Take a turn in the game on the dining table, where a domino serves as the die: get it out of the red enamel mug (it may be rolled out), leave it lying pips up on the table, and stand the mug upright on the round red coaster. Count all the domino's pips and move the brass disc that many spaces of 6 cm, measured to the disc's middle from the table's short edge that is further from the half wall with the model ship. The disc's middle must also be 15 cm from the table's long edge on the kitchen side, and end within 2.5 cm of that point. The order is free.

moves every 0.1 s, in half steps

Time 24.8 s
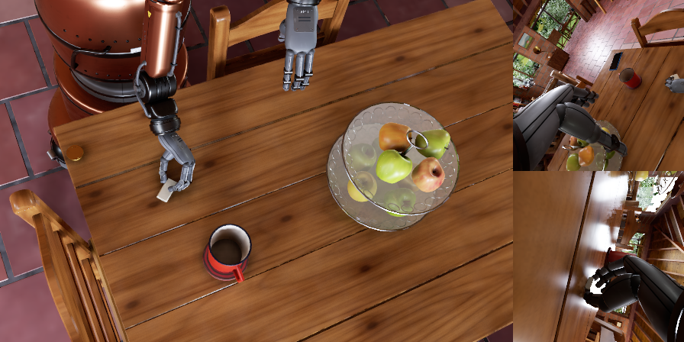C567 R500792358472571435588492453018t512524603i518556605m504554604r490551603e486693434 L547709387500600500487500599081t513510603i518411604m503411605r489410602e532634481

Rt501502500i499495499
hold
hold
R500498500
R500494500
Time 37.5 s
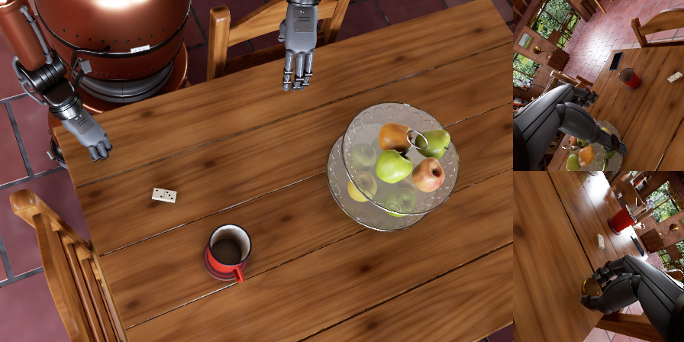C567 R462784374500600500574500432030t513517605i518560605m503560605r489554602e428665405 L547709387500600500487499599081t513510603i518411604m503411605r489410602e532634481

R604496520
R608498521
R608498521
R606498521
R606498521
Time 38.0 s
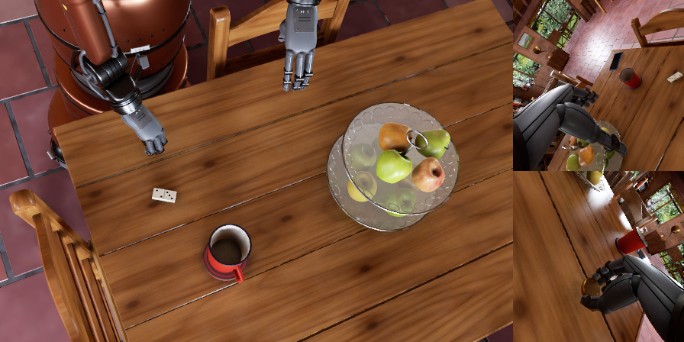C567 R488784379500600500574500432030t513517605i518560605m503560605r489554602e451666412 L547709387500600500487499599081t513510603i518411604m503411605r489410602e532634481

R604500520
R596504519
R582510515
R560516511
R542524508
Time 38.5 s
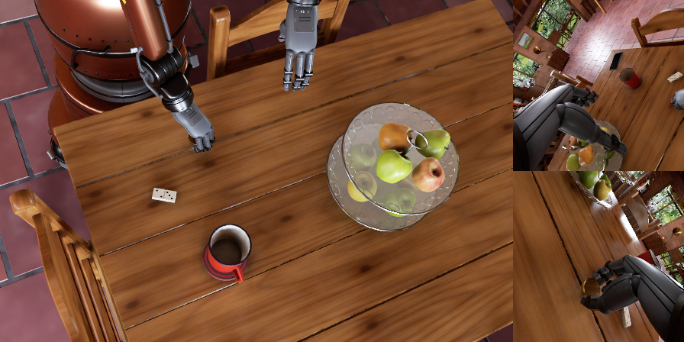C567 R514786383500600500574500432030t513517605i518560605m503560605r489554602e468672422 L547709387500600500487500599081t513510603i518411604m503411605r489410602e532634481

R526528504
R516528502
R508520501
R506512502
R502506501
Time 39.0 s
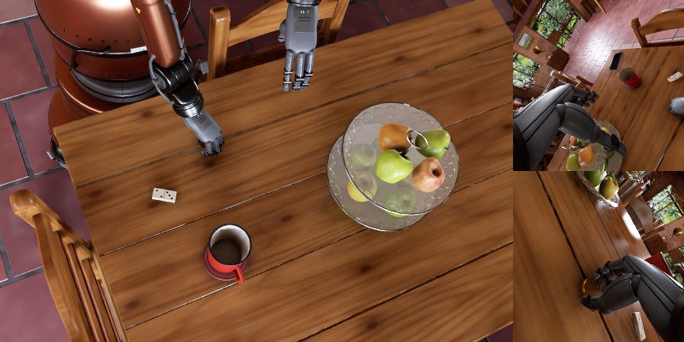C567 R519792384500600500574500432030t513517605i518560605m503560605r489554602e472678422 L547709387500600500487499599081t513510603i518411604m503411605r489410602e532634481

hold
hold
Rt501513498i500492499m501496499
Rt500505499i500497499m500498499
Rt500499500i500501500m500501500r500501500
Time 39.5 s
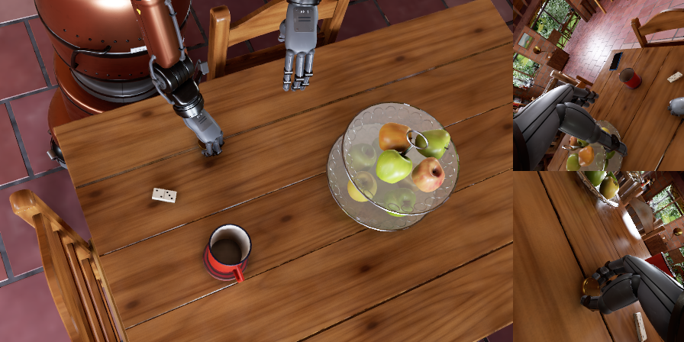C567 R519792384500600500574500432032t513516605i518561605m503560605r489554602e473678422 L547709387499600500487500599081t513510603i518411604m503411605r489410602e532634481

Rt500497500i500503500m500503500r500503500
Rt500496500i500505500m500505500r500505500
Rt500489500i500512500m500512500r500514500
Rt500491500i500509500m500510500
Rt500495500r500511500
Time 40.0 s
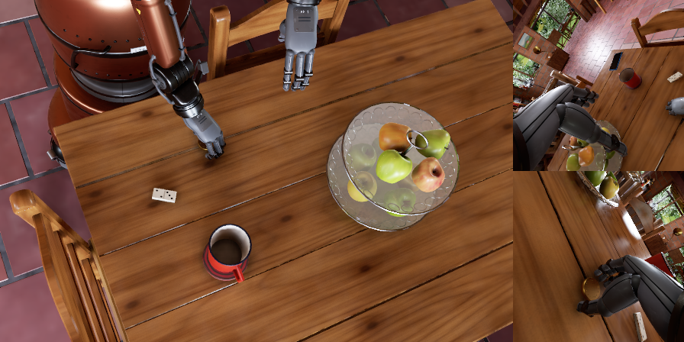C567 R519792384500600500574500432053t512506605i518572606m503572605r489567602e473678422 L547709387499600500487499599081t513510603i518411604m503411605r489410602e532634481

Rr500507500
hold
hold
R499492502
R499482502
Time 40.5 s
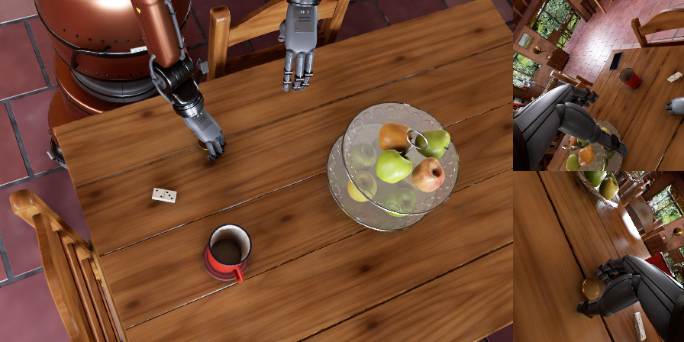C567 R519791384500600500574500432054t512506605i518572606m503573605r489573602e472678422 L547709387499600500487499599081t513510603i518411604m503411605r489410602e532634481

R500464500
R500446500
R500430500
R500420500
R500422500
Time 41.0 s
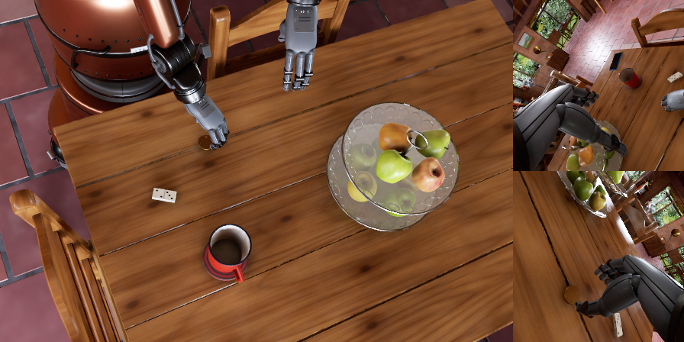C567 R519775384500600500574500432054t512506605i518572606m503573605r489573602e468666426 L547709387499600500487499599081t513510603i518411604m503411605r489410602e532634481

R499432502
R500450500
R500466500
R500482500
hold
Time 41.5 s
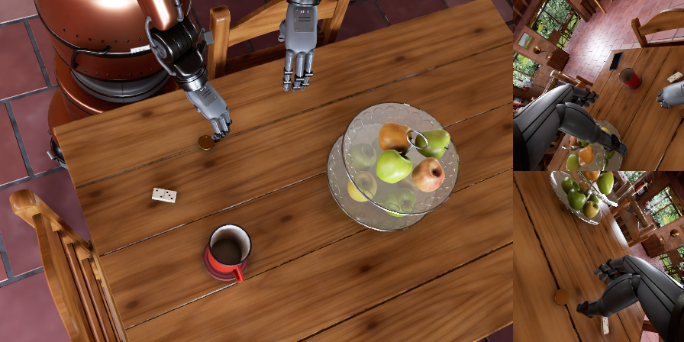C567 R519765384500600500574500432054t512506605i518572606m503573605r489573602e464658430 L547709387499600500487499599081t513510603i518411604m503411605r489410602e532634481

hold
hold
hold
hold
hold
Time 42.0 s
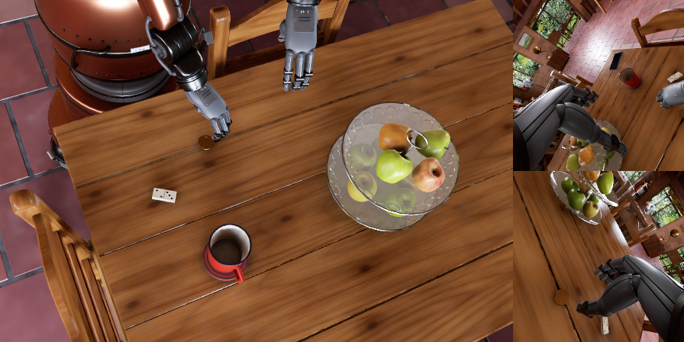C567 R519765384500600500574500432054t512506605i518572606m503573605r489573602e464658430 L547709387499600500487500599081t513510603i518411604m503411605r489410602e532634481

hold
hold
hold
hold
hold
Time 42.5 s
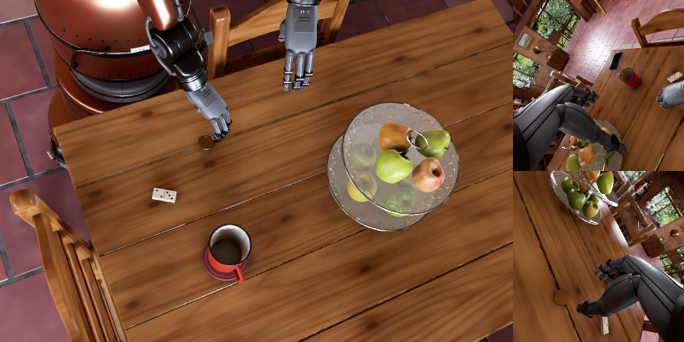C567 R519765384500600500574500432054t512506605i518572606m503573605r489573602e464658430 L547709387499600500487500599081t513510603i518411604m503411605r489410602e532634481

done
